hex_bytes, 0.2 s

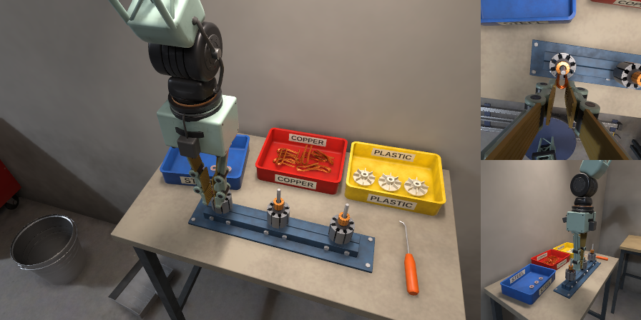R -95 568 481, 0 100 0, 94 0 -33, 17. Base. Camera 701, -4 69 72, 100 6 0

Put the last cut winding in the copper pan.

8027FC606800800800FF5800800800
